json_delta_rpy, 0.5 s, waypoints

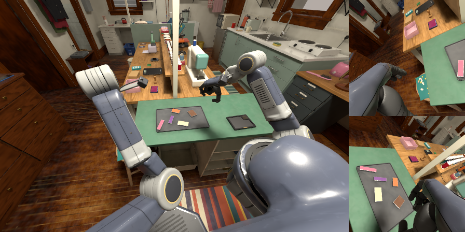R 450 -406 257, -1 0 -100, 97 23 -1, 28, tips 16 16 108, 16 74 108, 6 43 75, -10 40 66, -22 39 60. L 510 -12 273, 0 0 -100, -100 0 0, 96, tips 15 12 123, 21 -106 124, 4 -106 125, -13 -107 122, -28 -104 102. Camera 105 -40 616, 62 -32 -71, -45 -89 0

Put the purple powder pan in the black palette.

{"right": {"position": {"x": 82.4, "y": 68.4, "z": -87.9}, "rotation": {"roll": -0.1, "pitch": -0.7, "yaw": 15.3}, "grip": 0.26, "thumb": {"thumb_x": 0.6, "thumb_y": 3.7, "thumb_z": -1.9}, "index": {"index_x": 0.0, "index_y": -1.9, "index_z": 0.0}, "middle": {"middle_x": 1.0, "middle_y": 0.0, "middle_z": -0.2}, "ring": {"ring_x": 1.0, "ring_y": 0.0, "ring_z": 0.0}, "little": {"little_x": 0.5, "little_y": -0.2, "little_z": -0.2}}, "left": {"position": {"x": -0.1, "y": -0.1, "z": -0.3}, "rotation": {"roll": 0.0, "pitch": 0.0, "yaw": 0.1}}}
